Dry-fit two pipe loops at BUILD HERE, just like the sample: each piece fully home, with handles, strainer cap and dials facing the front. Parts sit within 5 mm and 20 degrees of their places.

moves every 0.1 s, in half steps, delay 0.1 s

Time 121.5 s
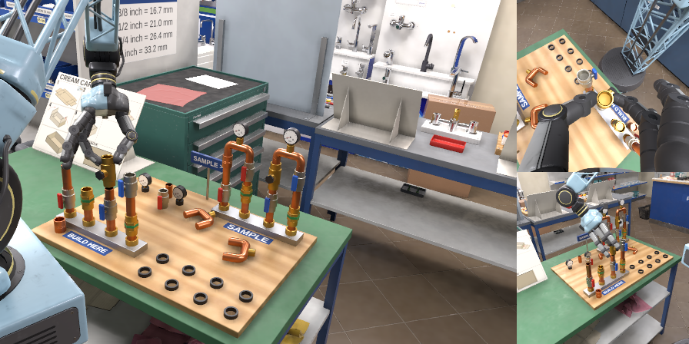C526 R422619499521577439406499467021t500480675i530595676m500525677r470595676e434494454

R502508499
R501508498
R501508498
R500508500
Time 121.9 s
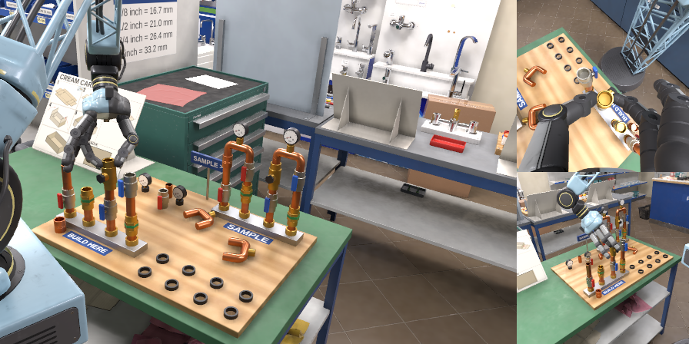C526 R422621499520577439406498467021t500480675i530595676m500525677r470595676e434495455

R500498500
hold
hold
hold
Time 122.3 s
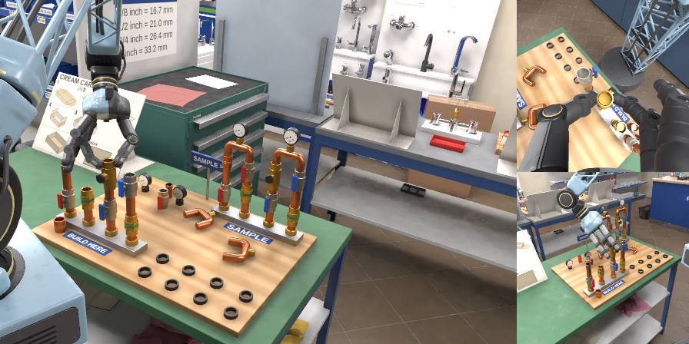C526 R422621499520577439406498467021t500480675i530595676m500525677r470595676e434495455

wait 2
R502494501
R502488501
R500488500
R500490500
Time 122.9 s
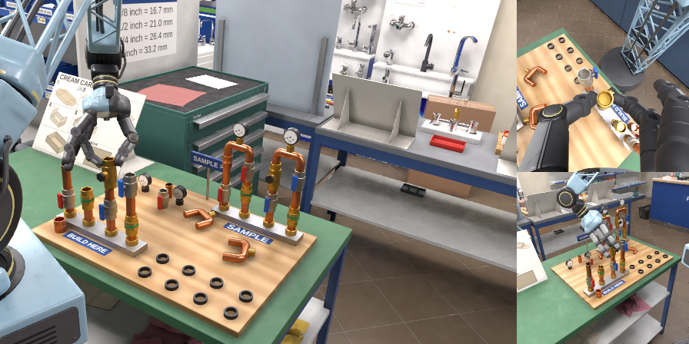C526 R422619499520577439406498467021t500480675i530595676m500525677r470595676e434494454

R500494500
hold
hold
R498500499500498500500
